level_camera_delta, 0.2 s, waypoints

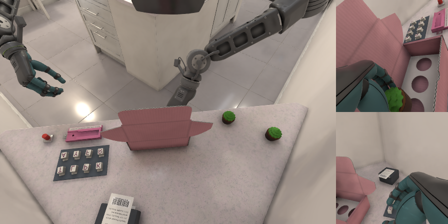R -370 414 384, 62 79 7, 11 0 -99, 30, tips 15 24 124, 24 69 125, 7 69 125, -10 40 66. L 34 538 336, 9 99 -6, 62 -1 79, 49, tips 15 -14 124, 23 -78 125, 6 -77 125, -10 -41 61. Base. Camera 666, 0 83 55, 100 0 0

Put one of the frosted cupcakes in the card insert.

R500500500500500500501t500500500m500501500r500500500 L496514491500496501485t500497499i500500500m500502500r500501500 B500500500
